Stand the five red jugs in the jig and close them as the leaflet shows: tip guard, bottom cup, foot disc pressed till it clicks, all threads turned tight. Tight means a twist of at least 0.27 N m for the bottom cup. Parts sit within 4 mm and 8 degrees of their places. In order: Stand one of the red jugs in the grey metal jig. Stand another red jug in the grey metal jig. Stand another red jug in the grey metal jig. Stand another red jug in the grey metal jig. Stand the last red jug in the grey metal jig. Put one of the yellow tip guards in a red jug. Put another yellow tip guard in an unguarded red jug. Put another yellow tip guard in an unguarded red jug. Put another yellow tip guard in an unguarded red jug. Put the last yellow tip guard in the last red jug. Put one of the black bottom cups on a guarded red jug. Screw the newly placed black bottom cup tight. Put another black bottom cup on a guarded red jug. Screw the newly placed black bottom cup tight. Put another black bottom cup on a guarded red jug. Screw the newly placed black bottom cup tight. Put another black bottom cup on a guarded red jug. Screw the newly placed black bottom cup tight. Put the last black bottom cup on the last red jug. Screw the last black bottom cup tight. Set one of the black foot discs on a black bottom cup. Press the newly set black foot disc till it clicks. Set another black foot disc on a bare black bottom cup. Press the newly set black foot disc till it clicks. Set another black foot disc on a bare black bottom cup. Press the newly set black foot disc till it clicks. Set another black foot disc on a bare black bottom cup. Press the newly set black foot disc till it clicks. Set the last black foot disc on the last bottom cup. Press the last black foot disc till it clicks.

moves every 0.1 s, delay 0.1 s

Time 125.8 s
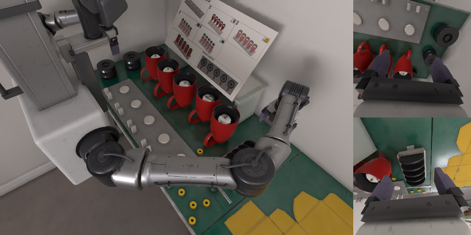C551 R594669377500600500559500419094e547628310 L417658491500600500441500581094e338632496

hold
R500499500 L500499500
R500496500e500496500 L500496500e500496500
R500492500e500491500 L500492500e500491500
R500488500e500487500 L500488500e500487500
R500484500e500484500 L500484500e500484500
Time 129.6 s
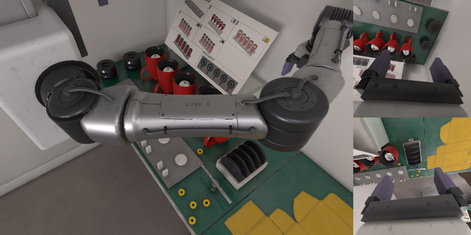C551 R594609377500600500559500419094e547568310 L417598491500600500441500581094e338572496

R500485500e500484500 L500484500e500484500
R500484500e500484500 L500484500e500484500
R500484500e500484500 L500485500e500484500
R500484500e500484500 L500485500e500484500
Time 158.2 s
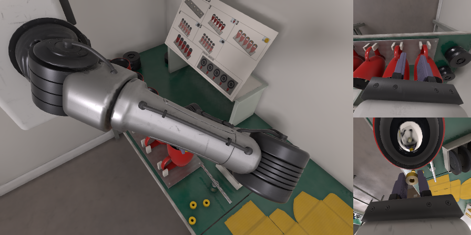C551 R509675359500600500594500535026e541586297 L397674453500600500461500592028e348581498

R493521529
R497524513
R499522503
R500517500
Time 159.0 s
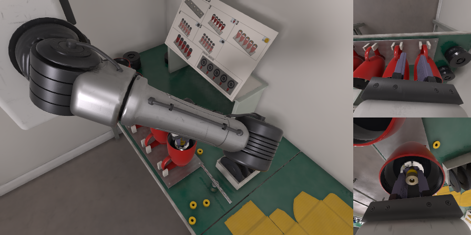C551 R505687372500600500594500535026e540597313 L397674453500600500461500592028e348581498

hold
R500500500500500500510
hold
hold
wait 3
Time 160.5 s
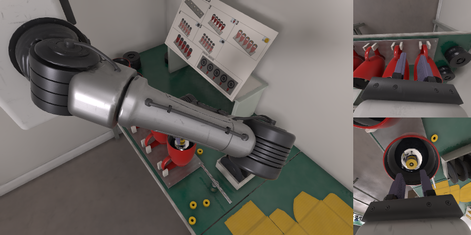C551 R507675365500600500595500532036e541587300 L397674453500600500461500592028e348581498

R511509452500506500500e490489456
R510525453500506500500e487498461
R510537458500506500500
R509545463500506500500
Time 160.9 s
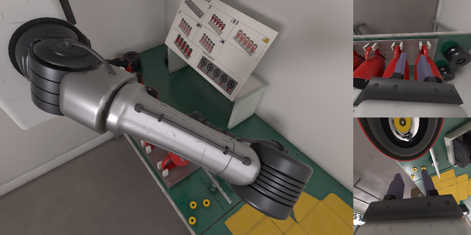C551 R512681345500600500597500525042e536586284 L397674453500600500461500592028e348581498

R507550467500506500500
R506553469500506500500
R506552470500506500500
R506549472500505500500e492522505
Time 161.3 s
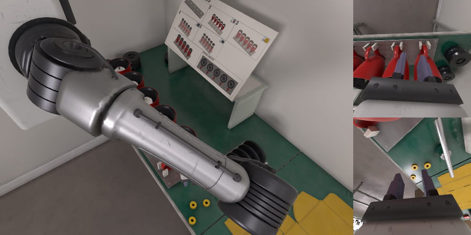C551 R515700332500600500599500517042e533592282 L397674453500600500461500592028e348581498

R505543475500504500500e493520507
R503530483500503500500
R502517490
R502507496500501499500
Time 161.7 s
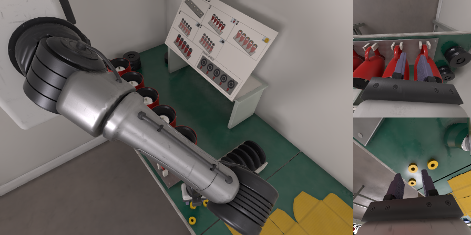C551 R517719322499600500599500510042e529602284 L397674453500600500461500592028e348581498

hold
hold
hold
hold
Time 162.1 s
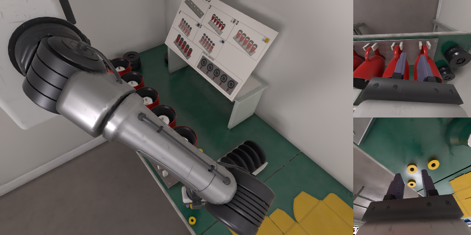C551 R518720321500600500600500510042e529602284 L397674453500600500461500592028e348581498

R500507500
R499514500
R499521500
R499522500
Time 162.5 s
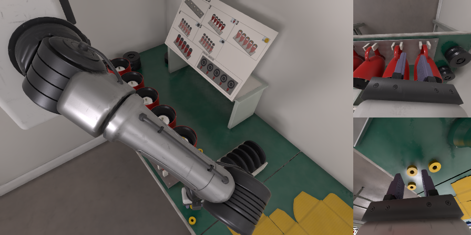C551 R517724321500600500600500510042e529604285 L397674453500600500461500592028e348581498

R500518500
R500510500500500500460
R501504499500500500460
R500501499499500500460
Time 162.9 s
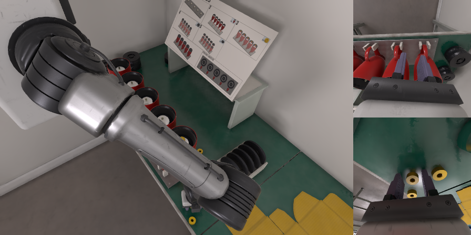C551 R517731321500600500600500510042e527610289 L397674453500600500461500592028e348581498

hold
R500500501500500500461
hold
hold
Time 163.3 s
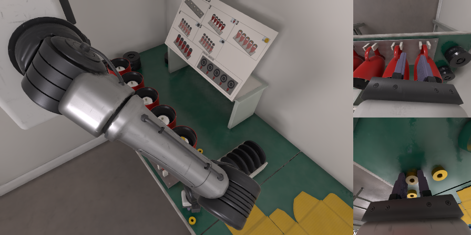C551 R517731321500600500600500510026e527610289 L397674453500600500461500592028e348581498

hold
R500499500
R499493501
R498484503
R492470510
R487457519e509478489
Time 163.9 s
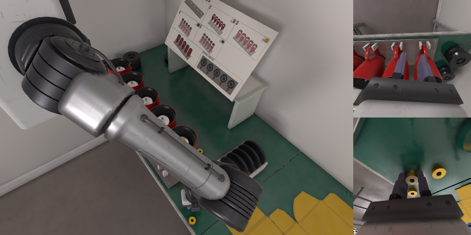C551 R517726322500600500600500510026e528606286 L397674453500600500461500592028e348581498

R482450526e510477492
R480447529e509479494
R479446530e508481496
R479447530e507485500
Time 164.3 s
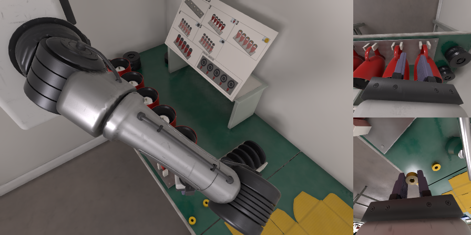C551 R509704333500600500600500510026e532597283 L397674453500600500461500592028e348581498

R479448532e508489506
R479451533e509493513
R481457538e511498524
R482464545
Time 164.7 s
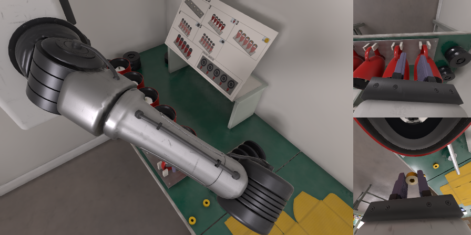C551 R501685344500600500600500510026e534593285 L397674453500600500461500592028e348581498

R483474552
R483483557
R484492560e505515563
R484498561e500515565
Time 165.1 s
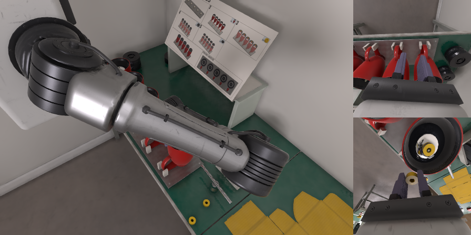C551 R494673365500600500600500510026e538597304 L397674453500600500461500592028e348581498

R485503562e494515563
R485507560e489515558
R487513550e486514548
R491518537
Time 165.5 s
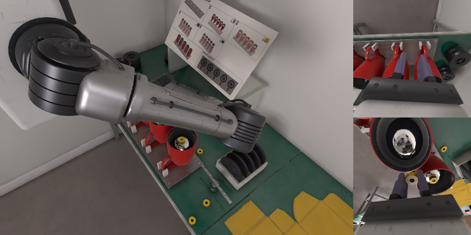C551 R486675394500600500600500510026e535605336 L397674453500600500461500592028e348581498

R495523520
R498524507
R500520500
R501514499
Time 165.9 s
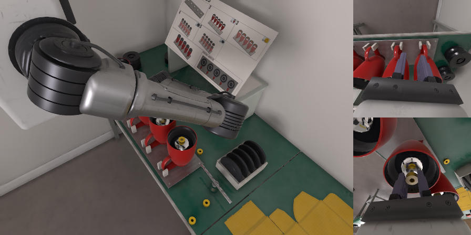C551 R484684402500600500600500510026e530610341 L397674453500600500461500592028e348581498

R501508500
R500505500
hold
hold
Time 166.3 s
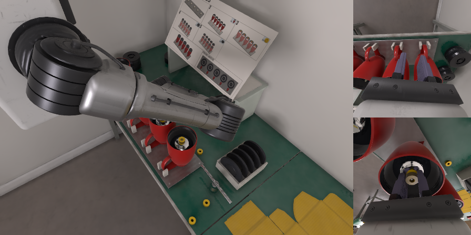C551 R484687402500600500600500510026e529611341 L397674453500600500461500592028e348581498

hold
R500500500500500500510
hold
hold
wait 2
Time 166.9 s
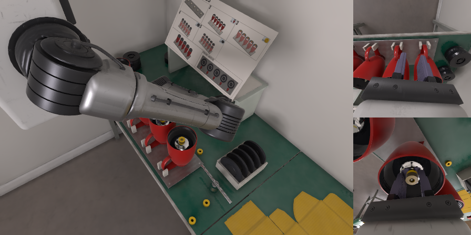C551 R484687402500600500600500510036e529611341 L397674453500600500461500592028e348581498

hold
R500497500
R500492500
R502484497500501500500
R506477491500503500500
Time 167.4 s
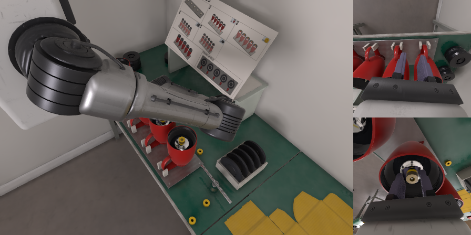C551 R484685402500600500600500510036e531610340 L397674453500600500461500592028e348581498

R512475480500506500500
R518479467500509500500e516483464
R523484454500513500506e516482450
R528488446500515500500
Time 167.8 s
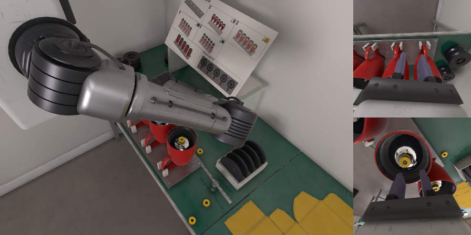C551 R490675391500600500600500499036e537603325 L397674453500600500461500592028e348581498

R531491442499517500500
R531494442499517500500
R531499442500517500500
R530506443500517500500e490478438
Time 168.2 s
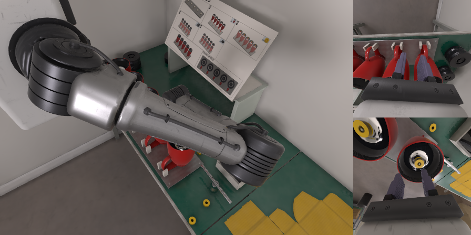C551 R503672367500600500597500475042e537595296 L397674453500600500461500592028e347581498

R529515446500517500500e487481447
R527525451500517500500e486487458
R525535456500517500500
R524544461500517500500
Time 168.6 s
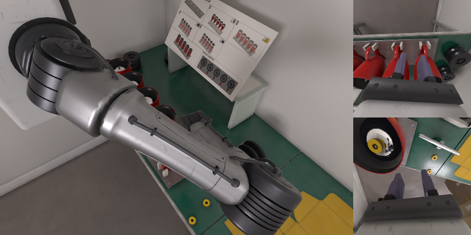C551 R514678347500600500589500454042e533590280 L397674453500600500461500592028e348581498

R522551467500517500500
R521555471500517500500
R519556475500516500500
R519554476500516500500e495523512
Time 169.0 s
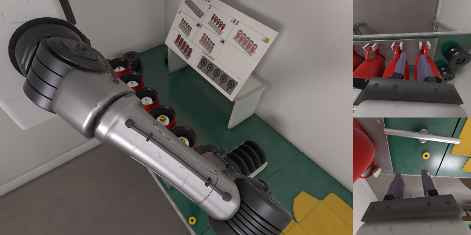C551 R525702331500600500572500431042e528597276 L397674453500600500461500592028e348581498

R516546480500514499500e496521513
R511531486500509499500
R505517492500505500500
R503506497
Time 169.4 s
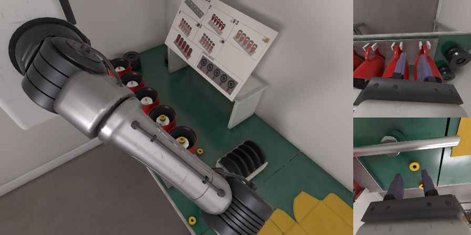C551 R531718324500600500560500420042e527603280 L397674453500600500461500592028e348581498

hold
hold
hold
R500507500
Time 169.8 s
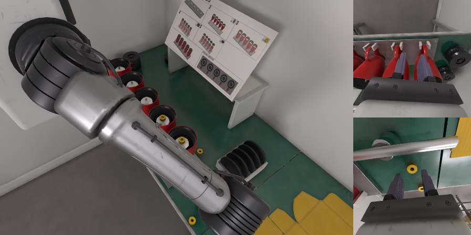C551 R531720323500600500558500419042e527604281 L397674453500600500461500592028e348581498

R500515500
R499521501
R499522501
R500517500
